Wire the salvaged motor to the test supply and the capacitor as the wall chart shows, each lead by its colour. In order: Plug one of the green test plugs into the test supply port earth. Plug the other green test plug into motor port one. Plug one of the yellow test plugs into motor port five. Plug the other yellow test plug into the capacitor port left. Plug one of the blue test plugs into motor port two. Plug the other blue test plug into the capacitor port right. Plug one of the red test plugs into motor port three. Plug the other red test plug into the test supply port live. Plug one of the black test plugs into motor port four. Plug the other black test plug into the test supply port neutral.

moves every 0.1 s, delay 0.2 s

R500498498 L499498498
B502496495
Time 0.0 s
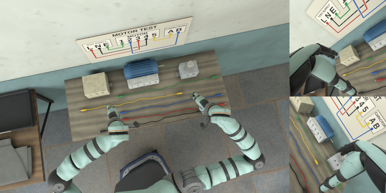C577 R557792309500600500452500588080t513490603i518589604m503590605e615782243 L459772294500600500548500412081t513510603i518411604m503410605e411737228

B508487481
R501500501 L502500501 B516476464
B522466451
B525458442
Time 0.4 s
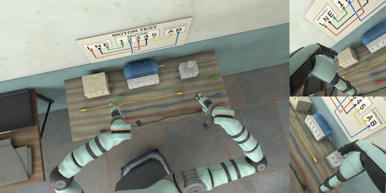C577 R566791309500600500457500590080t513490603i518589604m503590605e621782242 L468771300500600501543500410081t513510603i518411604m503410605e418737239

B526456438
B525458440
B521465449
B515475463
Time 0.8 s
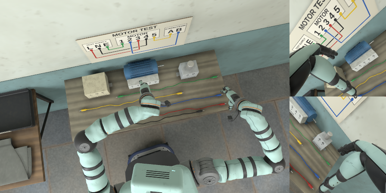C577 R602793316499600499474500597080t513490603i518589604m503590605e642782236 L504773325500600499526499403081t513510603i518411604m503410605e441737270

B508486480
hold
hold
hold
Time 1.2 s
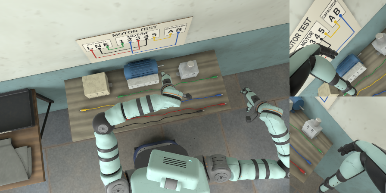C577 R615792313499600500481500598080t513490603i518589604m503590605e649781232 L517772329500600500519500402081t513510603i518411604m503410605e450736280

hold
hold
hold
hold
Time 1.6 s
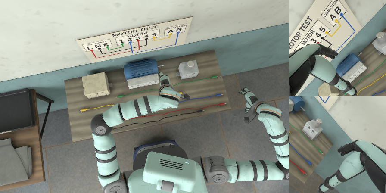C577 R614792313499600500481500598080t513490603i518589604m503590605e649782233 L517772329500600500519500402081t513510603i518411604m503410605e451737281

hold
hold
hold
R500500499 L500500499
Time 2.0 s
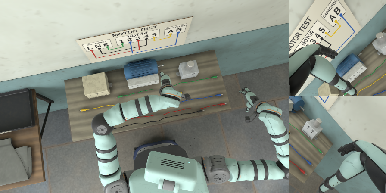C577 R614792313500600500481500598080t513490603i518589604m503590605e649781233 L517772329500600500519500402081t513510603i518411604m503410605e450737280

Re500497498 Le501499501
Re501492496 Le500495501
Re501489495 Le500492501
Re501488495 Le501492501
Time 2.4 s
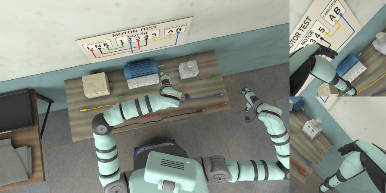C577 R614792313499600500481500598080t513490603i518589604m503590605e649780232 L517772330500600500519500402081t513510603i518411604m503410605e450736280

Re501489496 Le501494501
R499498499e501491497 L499499499e501495501
Re500494498 L499498500e501495500
Le501498500
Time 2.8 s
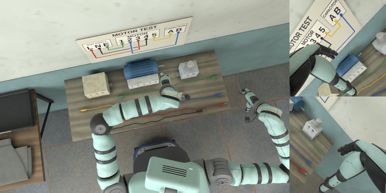C577 R614792313500600500481500598080t513490603i518589604m503590605e650775230 L517772329500600500519500402081t513510603i518411604m503410605e450732280

L499499499
hold
hold
hold
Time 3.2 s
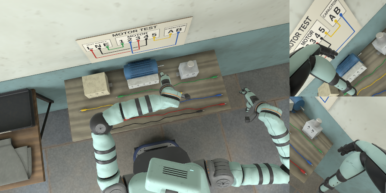C577 R614792313499600500481500598080t513490603i518589604m503590605e650775229 L517772329500600500519500402081t513510603i518411604m503410605e450732280

R499498499
R499500502500500501500
R497503506500500502500e500504507
R495507512500500504500e500509512
R493511517500500505500e500511517
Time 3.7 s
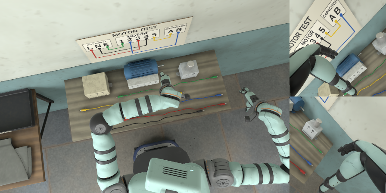C577 R613793315497600500481500598080t513490603i518589604m503590605e650775231 L517772329500600500519500402081t513510603i518411604m503410605e450732280

R491514521500499505500e499511520 Le501500500
R488516525500499506500e497511524 Le501500500
R486519528499499505500e496512528
R485520531499499504500e495510530
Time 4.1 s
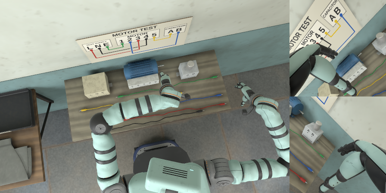C577 R609801326489599498480500598080t513490603i518589604m503590605e649779240 L517772329500600500519500402081t513510603i518411604m503410605e450731280

R484520533500499503500e493507532
R483520533e492506531
R484519532501499499500e491502531
R487517531501499498500e490498531
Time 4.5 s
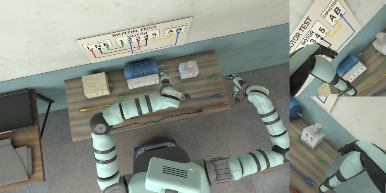C577 R603810339486599496479501598080t513490603i518589604m503590605e646782254 L517772329500600500519500402081t513510603i518411604m503410605e450731280

R490514529502500497500e490495528
R494511526502500495500e491494523
R497507523503500494500e491492521
R500505519503501495500e492490518
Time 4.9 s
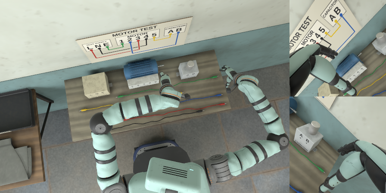C577 R599817353491599496478502597080t513490603i518589604m503590605e642779266 L517772329500600500519500402081t513510603i518411604m503410605e450731280

R502503515503501495500e494493512
R502501512502501496500e494494512
R502499508502501497500e496494508
R501499504e498498504
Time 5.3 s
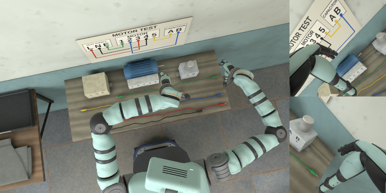C577 R600819361498600499479501598080t513490603i518589604m503590605e639775272 L517772329500600500519500402081t513510603i518411604m503410605e450731280

R500497501501500499500
hold
hold
hold
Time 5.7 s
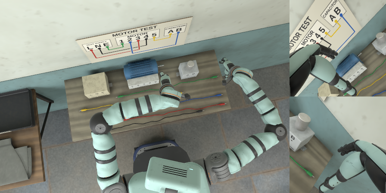C577 R600820362500600500479500598080t513490603i518589604m503590605e639774273 L517772329500600500519500402081t513510603i518411604m503410605e450732280

hold
R499497498
R499496497
hold
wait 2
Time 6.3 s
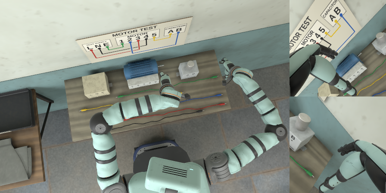C577 R601819362500600500479500598080t513490603i518589604m503590605e639774273 L517772329500600500519500402081t513510603i518411604m503410605e450732280

R499503500t500504501i500496501m500496500 L489509500t500496501i500504501m500504500
R498507501t500510501i500490501m500490500 L478522501t500490501i500510501m500510500
R498510501t500511501i500487501m500488500 L470531502t500489501i500513501m500512500
R498512501t500513500i500488500m500488500 L465535503t500488500i500512500m500512500
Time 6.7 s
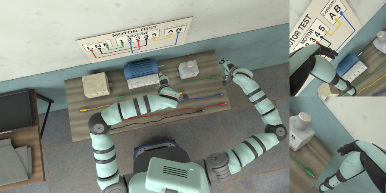C577 R601821362500600500479500598078t513494604i518584605m503585605e639775273 L512777330500600500519500402078t513506604i518416605m503415605e445734281

R498515502t500511500i500489500m500488500 L464537503t500489500i500511500m500512500
R499517502t500511500i500489500m500488500 L464537503t500489500i500511500m500512500
R499518502t500513500i500489500m500488500 L465537502t500488500i500511500m500512500
R499518502t500511500i500490500m500489500 L464537502t500489500i500510500m500511500
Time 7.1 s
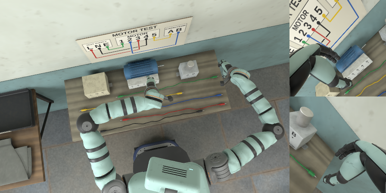C577 R600829364500600500479500598048t513508605i518568606m503570605e638779274 L497794332500600500519500402048t513492605i518432606m504431605e431744282

R498518502t500508500i500494500m500495500 L464537503t500492500i500506500m500505500
R498519502t500503500i500497500m500496500 L464537503t500497500i500503500m500504500
R499519501i500497499 L464538503i500503500m500501500
R499518501t500506498i500494498m500496499 L464538503t500494498i500506498m500504499
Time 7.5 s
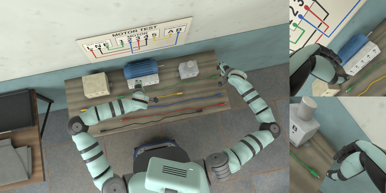C577 R600838365500600500479500598028t513519605i518559606m504560605e636785276 L481811334500600500519500402028t513481605i518441606m504440605e418756279

R499518501t500501500i500500499m500499500 L464537503t500498500i500500499m500501500
R499518500i500502501 L465537503i500498500
R499517500i500503501 L466538503
R499515500m500501500 L467539502t500501500
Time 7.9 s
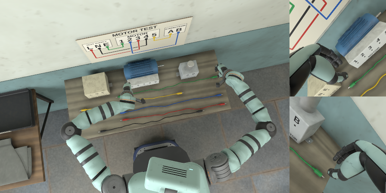C577 R600847366500600500479500598024t513521604i518557605m504558605e635790277 L466829336500600500519500402024t513479604i518443605m504442605e408768274

R499513499 L472541502
R499511499 L478543501
R499508499 L488537500
R500506499 L496527499
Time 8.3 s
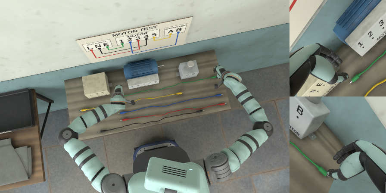C577 R599854366500600500479500598025t513520605i518558605m503558605e633794277 L453848337500600499519499402025t513480604i518442605m504442605e403779269

R500503499 L499514499
L500503499
L500499498
hold
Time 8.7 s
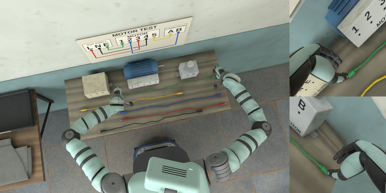C577 R599856366500600500479500598026t513520605i518558605m503559605e633795277 L452856337500600500519500402025t513480604i518442605m504442605e403785269

hold
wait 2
L499497499
hold
R500498498 L500498498
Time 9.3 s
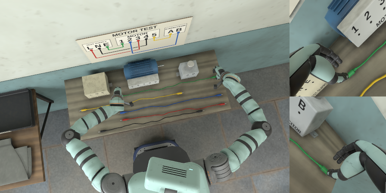C577 R599856366500600500479500598026t513520605i518558605m503559605e633795277 L452855337500600500519500402025t513480604i518442605m504442605e403784268

hold
hold
R500509499500498499500t500502500i500498500m500498500 L499510499500503500500t500498500i500502500m500501500
R500519498500497499500t501509498i500496499m500498499 L500521499500505500500t501492498i500505499m500503499
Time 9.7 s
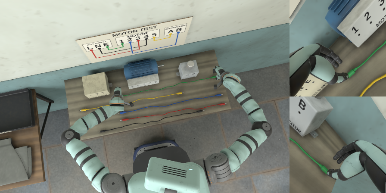C577 R600856366500600500479500598025t513520605i518558605m503559605e633795277 L453856337500600500518500402025t513480604i518442605m504442605e403784268

R500520498500498500500t500503500i500498500m500498500 L500522499t500498500i500501500m500502500
R500517498t500504499i500498500m500499500 L500519499501502500500t500496500i500502500
R500512498t501511497i500493498m500496499 L500513499t501488497i500508498m500504499
R499508498t500499500i500501500m500499500 L500508498t500501500i500501500m500501500
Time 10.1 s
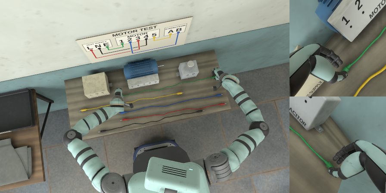C577 R600865366500600500476500597018t513525604i518555605m504556605e631800277 L453865337500600500514500401019t513476604i518444605m504444605e405790268

R499503499t500505498i500497499m500498499 L499503498t500494498i500504499m500504499
Rt500504499i500497500m500498500 Lt499507502i500497502m500499501
L499500499t499504501i500497501
Ri500496499 Lt500501500i500499500m500499500
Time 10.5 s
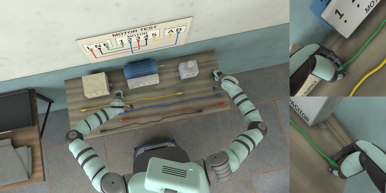C577 R600867366500600500476500597010t513531602i518552604m504554604e630801278 L453867337500600501513501401011t513471603i518448605m504447605e405792268

Lt500501500i500499500
Rt500500501i500498500 Li500499500
Rt500501500 Lt500499500i500501500m500501500
Rt501507498i499495499m500498499 Lt501493499i500504500m500503500
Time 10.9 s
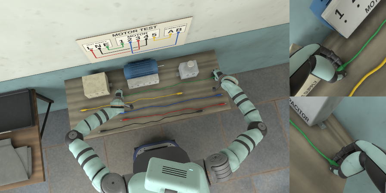C577 R600867366500600500476500597009t513530603i518552604m504553605e630801278 L453867337500600500513501401014t513474604i518448605m504446605e405792268

Rt501513495i499492497m500496498 Lt501487497i500508498m500505499
Ri499491497 Lt501485495i499509497m500505498
R500498498i500490497m500495499 L500499498i499509496
R499490495t502512496 L501493496i499510496m500505498
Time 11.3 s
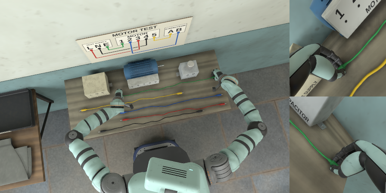C577 R599867366500600500476500597007t513532603i517551604m503552604e630801278 L453867337500600501513501401007t513469603i518449605m504449605e405792268

R497480492 L502485494e498489500
R494468487t502513495 L504481493500504500500i500510497
R489461482500498500500 L504480493500509499500
R478464480500493500500 L502483493500512499500
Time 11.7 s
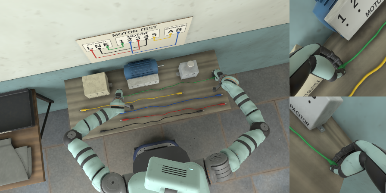C577 R598859363500600500476500597007t513532603i518550605m503551605e634796275 L454862335499600501511501401007t513469603i517450604m503449604e404788267

R468470481500489500500 L502485494500514500500
R460480483500485500500 L501486495500515500500
R455489485499482501500 L499486495500516500500
R454495486499481501500 L498487493499516500500
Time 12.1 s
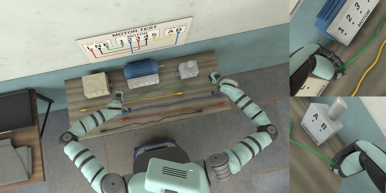C577 R586847355501600501462499592006t513532603i518551605m503552605e637789274 L455856333500600501490501400007t513469603i518450605m503449604e400783265

R454497487500481500500 L497487492499516500500
R453498487500481500500i499490496m500495498 L495487492500515499500
R453497487500481501500 L494489492500515499500
R453497487500482501500 L492490491499516500500
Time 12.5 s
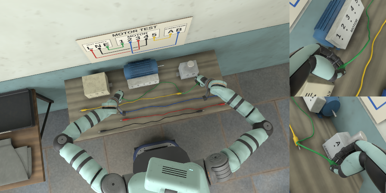C577 R565846350501600501437500577006t513532603i518551605m503551605e632793280 L454850330500600500466500406007t513469603i518450605m503449604e396776262

R454498487500482500500 L491491491499516500500e497480496
R454497487499482500500 L490492492500516500500
R454497487499482501500 L489494492500515500500
R454497487500481501500 L489495492499515500500
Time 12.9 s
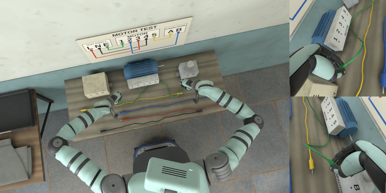C577 R545846344501600500418501557006t513532603i517550605m503551604e623798288 L450847327500600500445500417007t513469603i518450605m503449604e394768259

R454497487500481501500 L488496493499516500500
R455498487500482500500 L488497493500516500500
R455498487500482500500 L488498493500516500500
R454497486500482501500 L488498493500516500500
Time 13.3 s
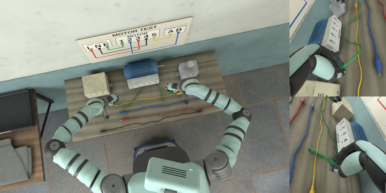C577 R524846339501600500405501531006t513532603i517550605m503551604e610802296 L444846324500600500427500432007t513469603i518450605m503449604e392768255

R455497487500482501500 L488499493500516500500
R455497487501482501500 L488499493500516500500
R455497487500482501500 L488500494500516500500
R455498487500482500500 L488501495500516500500
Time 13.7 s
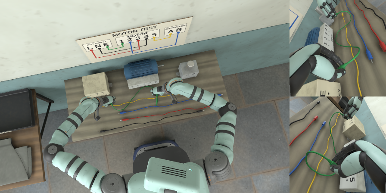C577 R504845334500600500400500503006t513532603i517550605m503551604e593804303 L439846322500600500412500452007t513469603i518450605m503449604e390773251

R455499488501483500500 L488502495500515500500
R454503491501490501500 L489505497500514500500
R456510494 L490508500500513500500e506509509
R471516501 L492512504499508501500
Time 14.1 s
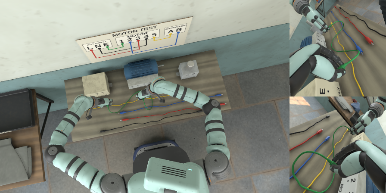C577 R483846329500600500402500480006t513532603i517550605m503551604e572804306 L433848320500600500404500474007t513469603i518450605m503449604e390778252

R488518508 L496515507
R497512507 L500509505
L501501501
hold
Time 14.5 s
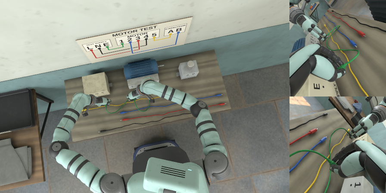C577 R474853331500600500402500480006t513532603i517550604m503551604e561806304 L430854323500600499402500481007t513469603i518450605m503449604e393782255

Rt501514495m501497499
hold
hold
R503499500 L502498500
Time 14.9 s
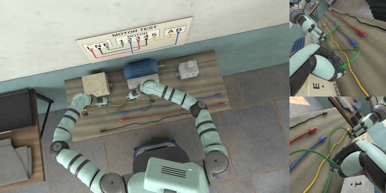C577 R474853331500600501402500480006t513532603i517550605m504551605e561806304 L430853322500600499402500480007t513469603i518450605m503449604e392782255

R504499500 L503498500
hold
hold
hold
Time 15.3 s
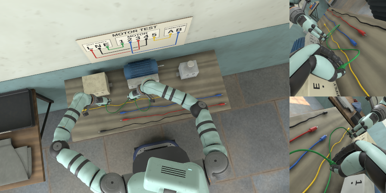C577 R475853331500600501402500480006t513532603i517550605m504551605e562807304 L431853323500600499402499480007t513469603i518450605m503449604e393782256

R500497506500501500500 L499498505
R499497512501503500500 L497498512500499500500
R499497513501503500500 L497498513
R500497510501502500500 L498498509499499500500
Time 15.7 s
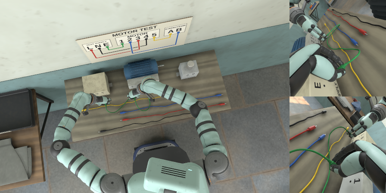C577 R474853334500600501402500483006t513532603i517550605m504551605e561806305 L430853325500600499402500480007t513469603i518450605m503449604e394783257

R501497505 L499498504
hold
hold
hold
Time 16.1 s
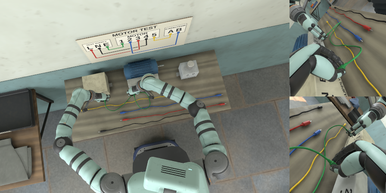C577 R474853337500600502401500484006t513532603i517550605m504551605e559805305 L429853328500600498402500479007t513469603i518450605m503449604e396783260

hold
hold
R501499502 L501498502
R500499504501501501500 L500499505e505509504
R500499505 L500499505e506511505
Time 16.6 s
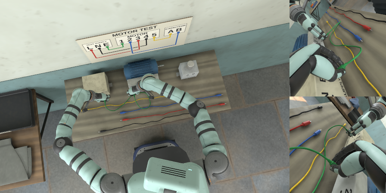C577 R474853338500600502401500484006t513532603i517550605m504551605e559805305 L429853328500600498402500479007t513469603i518450605m503449604e396784260

R500499505 L500498505e506508505
R500497505500500500500 L500498505e506506506
R500498504 L500499504e506507506
R500498502 L501498503
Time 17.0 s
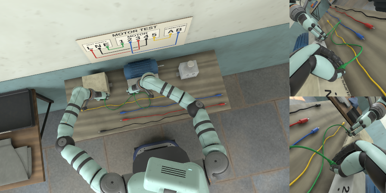C577 R473853340499600502401500485006t513532603i517550605m504551605e557804305 L428853331500600498402500479007t513469603i518450605m503449604e398787261

hold
hold
R501499503 L500498502
R501500504 L500498504
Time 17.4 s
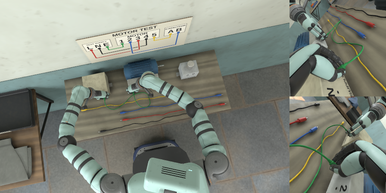C577 R473853341499600502401500485006t513532603i517550605m504551605e556803305 L428853332500600498402500479007t513469603i518450605m503449604e399788262

R501500505 L500498505
R501500506 L499499506
R501499505 L499499505e505507504
R501499505 L500498505e505508503
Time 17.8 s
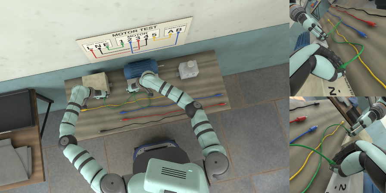C577 R473853343499600502401500485005t514533603i518550605m504551605e554803304 L428853334500600498402500479007t514469603i518450605m503449604e400789264

hold
L500499502
hold
hold
